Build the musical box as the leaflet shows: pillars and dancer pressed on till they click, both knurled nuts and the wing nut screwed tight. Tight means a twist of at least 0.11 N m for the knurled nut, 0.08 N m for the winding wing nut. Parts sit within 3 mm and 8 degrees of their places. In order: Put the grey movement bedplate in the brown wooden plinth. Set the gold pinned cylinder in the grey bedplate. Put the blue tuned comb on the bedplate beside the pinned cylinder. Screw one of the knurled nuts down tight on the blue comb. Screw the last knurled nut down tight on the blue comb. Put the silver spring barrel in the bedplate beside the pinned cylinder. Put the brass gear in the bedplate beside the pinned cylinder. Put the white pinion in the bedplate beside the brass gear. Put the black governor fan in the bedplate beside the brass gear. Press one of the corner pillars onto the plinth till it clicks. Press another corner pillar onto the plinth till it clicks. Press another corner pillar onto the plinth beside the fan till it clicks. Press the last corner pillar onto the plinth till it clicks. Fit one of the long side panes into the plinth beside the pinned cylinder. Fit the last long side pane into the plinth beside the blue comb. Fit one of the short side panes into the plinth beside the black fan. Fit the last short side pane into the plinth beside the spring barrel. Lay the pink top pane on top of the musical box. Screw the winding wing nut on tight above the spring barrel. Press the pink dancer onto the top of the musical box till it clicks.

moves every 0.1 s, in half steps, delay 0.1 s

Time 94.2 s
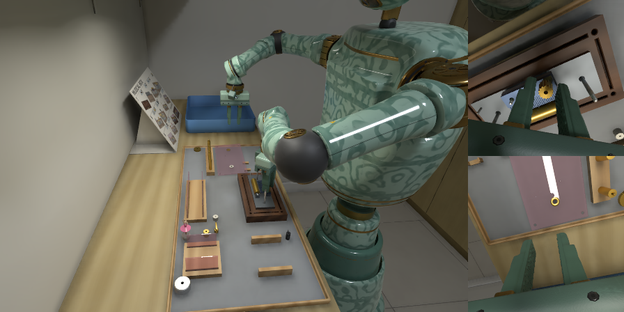C529 R507607508500600500401500490027e552535562 L534624422500600499457499410024e536555352

L502498501499386502500
L501498498500412500483
L500500500500456500500e502502496
hold
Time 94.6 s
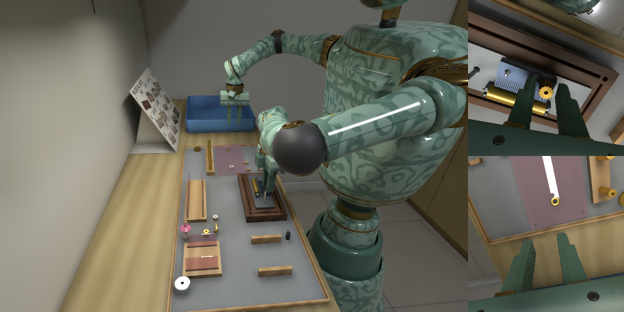C529 R507607508500600500401500490027e552535562 L534624422500600499533499406022e535552353

hold
L502500501500526500500
L502500501500572500500
L502500501501604498500
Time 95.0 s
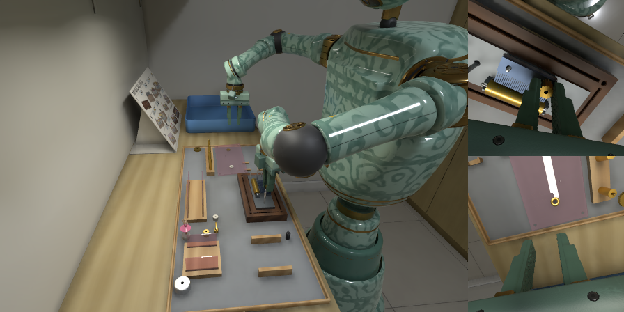C529 R507607508500600500401500490027e552535562 L534624422500600499531499405014e535553352

L502500501501614498500
L502500501501616498500
L500500500501614498500e506520496
L500500500501614498500
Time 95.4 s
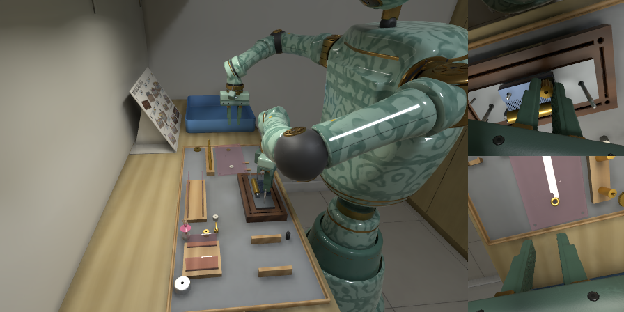C529 R507607508500600500401500490027e552535562 L534624422500600499452499412014e536555352

L500500500501614498500
L500500500501612498500
L500500500501616498500
L500500500501614498500e509520496
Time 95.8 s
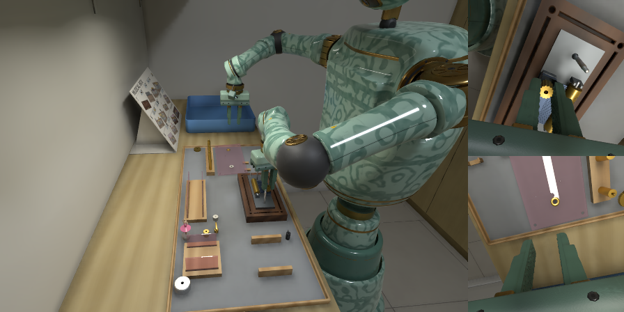C529 R507607508500600500401500490027e552535562 L534624422500600499402500478014e537558351

L500500500501614498500
L500500500501614498500
L500500500501614498500
L500500500501614498500
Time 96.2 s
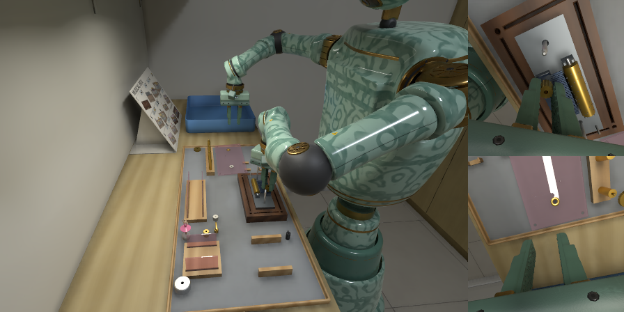C529 R507607508500600500401500490027e552535562 L534624422500600499420500560014e539562351

L500500500503614499500e509520496
L502500501503614499500
L502500501501614498500
L502500501501614498500
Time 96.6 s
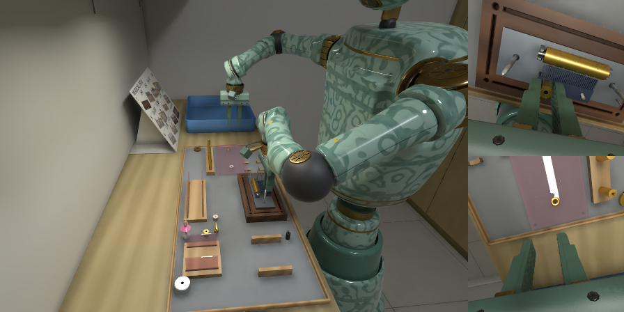C529 R507607508500600500401500490027e552535562 L534624422500600500493500600014e540565350

L502500501501614498500e512518499
L502500501501616498500
L502500501503614499500
L502500501503588499500
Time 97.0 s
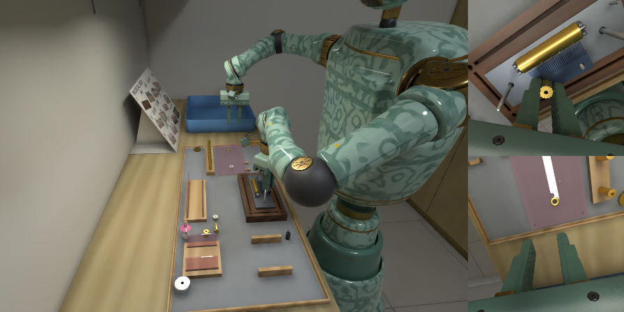C529 R507607508500600500401500490027e552535562 L534624422500600499571501571014e542568351

L502500501501542498500
hold
hold
L502500501500500500510
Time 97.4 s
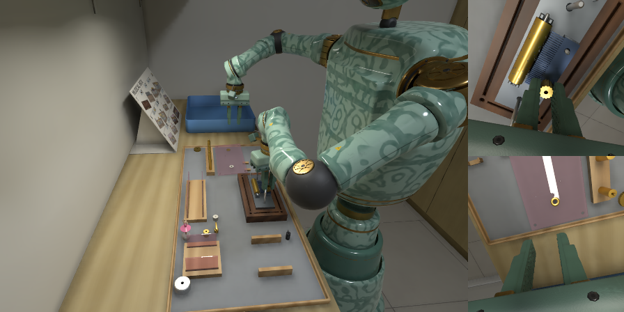C529 R507607508500600500401500490027e552535562 L534624422500600500593500537014e542569350

hold
hold
hold
L500500500500492500500
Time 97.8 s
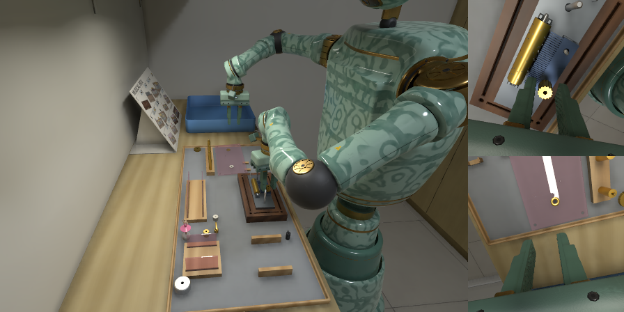C529 R507607508500600500401500490027e552535562 L534624422500600499593500537024e542569351

L500500500500456500500
L500498500500418500500e496494498
L501498498500400500500
L501498498499396502500
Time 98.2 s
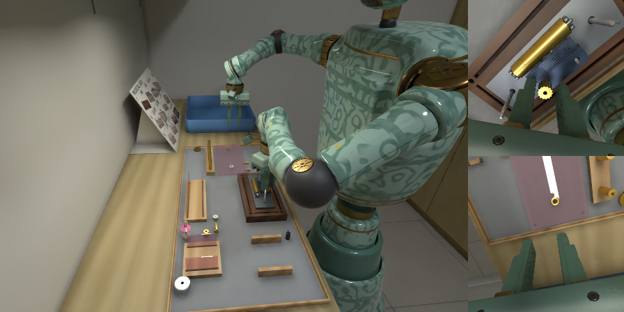C529 R507607508500600500401500490027e552535562 L534624422500600500570500572024e542568350

L500500500499396502500
L500500500499396502500
L500498500500394500500e496492500
L502498501500396500500
